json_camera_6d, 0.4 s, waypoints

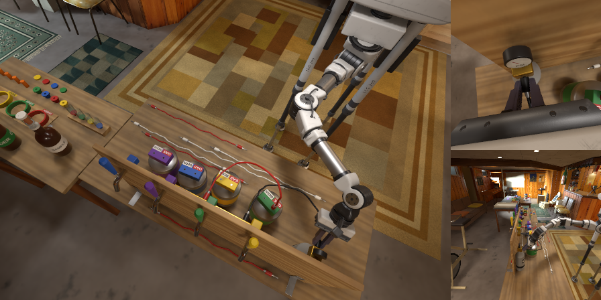R 325 322 775, -31 81 50, -89 -43 16, 16. Base. Camera 1085, 5 -47 -88
{"arm": {"position": [0.325, 0.322, 0.775], "rotation": [-0.345, 0.390, -0.854, -0.886, -0.435, 0.160], "gripper": 0.016}, "base": [0.000, 0.000, 0.000]}

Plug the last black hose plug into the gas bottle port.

{"arm": {"position": [0.314, 0.336, 0.770], "rotation": [-0.335, 0.365, -0.869, -0.886, -0.436, 0.158], "gripper": 0.000}, "base": [0.000, 0.000, 0.000]}
